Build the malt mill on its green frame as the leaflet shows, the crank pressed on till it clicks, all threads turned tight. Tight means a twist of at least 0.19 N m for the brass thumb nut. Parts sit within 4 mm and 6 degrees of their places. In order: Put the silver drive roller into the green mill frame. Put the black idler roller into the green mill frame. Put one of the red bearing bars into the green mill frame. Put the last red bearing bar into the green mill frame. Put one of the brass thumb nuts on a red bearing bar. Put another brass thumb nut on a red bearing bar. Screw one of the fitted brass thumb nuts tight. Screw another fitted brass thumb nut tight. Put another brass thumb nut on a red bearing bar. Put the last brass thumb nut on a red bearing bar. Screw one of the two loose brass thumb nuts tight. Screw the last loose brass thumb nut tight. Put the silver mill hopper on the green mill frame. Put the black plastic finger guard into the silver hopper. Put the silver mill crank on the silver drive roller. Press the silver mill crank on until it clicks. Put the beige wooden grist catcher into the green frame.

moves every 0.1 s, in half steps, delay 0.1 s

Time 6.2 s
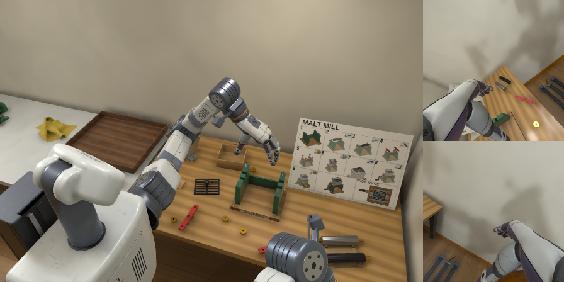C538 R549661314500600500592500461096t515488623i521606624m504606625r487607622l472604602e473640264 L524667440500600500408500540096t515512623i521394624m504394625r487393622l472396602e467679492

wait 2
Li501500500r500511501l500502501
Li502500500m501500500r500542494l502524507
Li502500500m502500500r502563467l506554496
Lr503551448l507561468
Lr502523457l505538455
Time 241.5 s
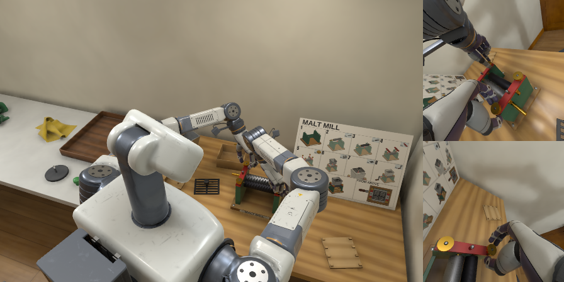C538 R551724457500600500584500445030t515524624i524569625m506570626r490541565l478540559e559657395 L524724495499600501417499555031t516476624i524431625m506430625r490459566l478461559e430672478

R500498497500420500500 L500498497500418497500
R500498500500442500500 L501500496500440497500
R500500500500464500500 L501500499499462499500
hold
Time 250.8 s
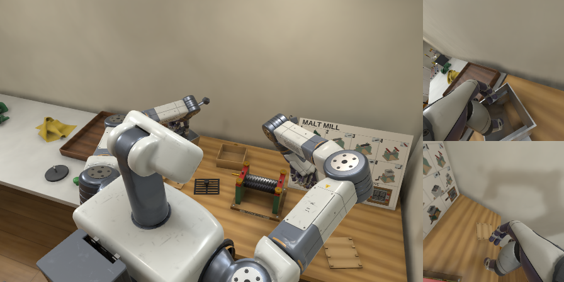C538 R566701445500600500583500444035t515522625i524572625m506572626r490541566l479539560e570634383 L456728556500600500564500423062t515492626i524411625m506418625r488460574l479462563e412667480

Lt499542484i497459482m498456486r498427539l493444541
Lt501527483r501423513l491419513
Lm499483490r498447492l491433488
Lt501505494m500492494l497466480
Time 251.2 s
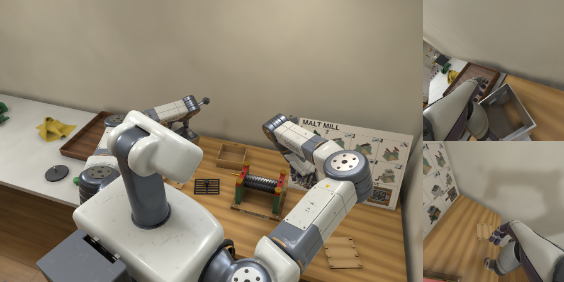C538 R566701445500600500583500444035t515522625i524572625m506572626r490541566l479539560e570634383 L456728556500600500564500423096t514535608i521371607m504374611r488379610l470386594e412667480

Lr499491495l500489490
L500508500t500496504i500505504m500504504r500503504l503501502
L500520497m500504504r500504504e508504500
L500532497t500496504i500504504m500504504r500505504l502505505e510506499
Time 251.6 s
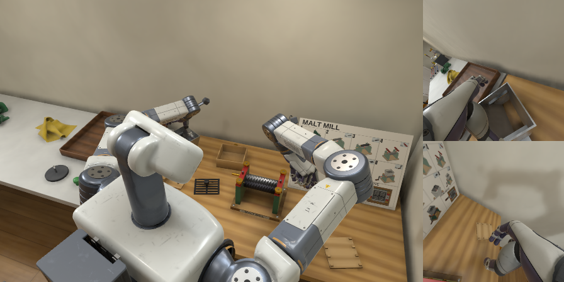C538 R566701445500600500583500444035t515522625i524572625m506572626r490541566l479539560e570633383 L455730556500600500564500423096t515533609i521374610m504374612r488374609l471379589e412667479

L500536497500498500500t500496503i500503503m500504503r500504502
R500502500 L499534499t500497503i500504503m500504503
L500526500t500497502
L500516500t500499500i500501501m499500500r500500501
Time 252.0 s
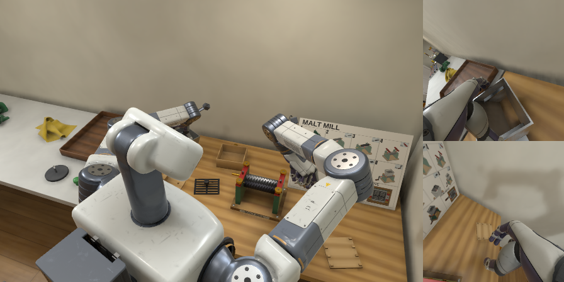C538 R567701445500600500583500444035t515522625i524572625m506572626r490541566l479539560e570633384 L455737556500600500565500424096t515529613i521378613m504378615r488378611l471382591e414670479

L500508500t500492505i500505503m500503501
Lt500499501i500499500m500499500
Lt500492504i500504502m500503501
Lt500491504i500505502m500503501r500503502l500501502
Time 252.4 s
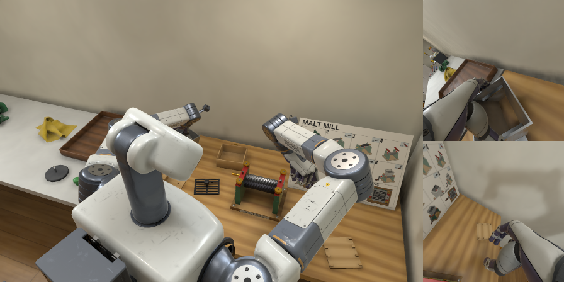C538 R567701445500600500583500444035t515522625i524572625m506572626r490541566l479539560e570633384 L455738556500600500565500424096t515525616i521380615m504379615r488377612l471382591e414670479

Li500506503m500505502r500507505l500506505
Lt500506497i500501502m500502503r500506504l500503503
Li500495498m500501503r500506504l500503503
Lm500502503r500506503l500504504
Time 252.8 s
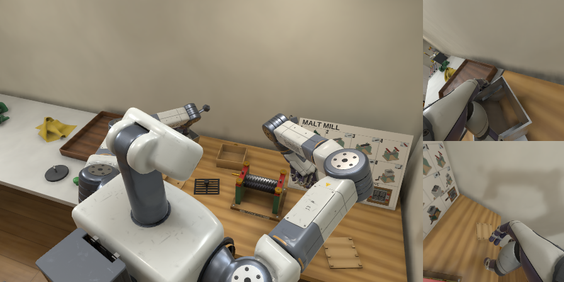C538 R566701445500600500583500444035t515522625i524572625m506572626r490541566l479539560e570633384 L455737556500600500565500424096t515525616i521382617m504383619r488384617l471385594e414670479

Lm500505503r500506503
Li500499499m500505503r499500500l501505504
Lm500505503r500498499l501508505
Lm500505503l500508505
